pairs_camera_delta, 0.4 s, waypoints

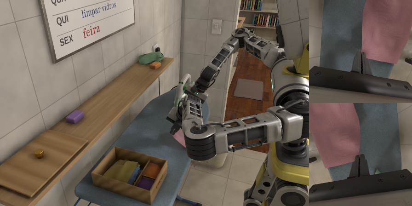R 165 29 1308, -44 80 40, -84 -52 11, 2. L 84 127 1142, -28 60 75, 84 53 -10, 2. Base. Camera 1653, -2 -87 -50

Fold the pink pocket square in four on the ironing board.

R: position x=-33 y=-4 z=+14 rotation rx=+0.0 ry=-0.1 rz=+0.2 grip=+2 | L: position x=-33 y=-4 z=+14 rotation rx=+0.1 ry=-0.1 rz=+0.1 grip=+2
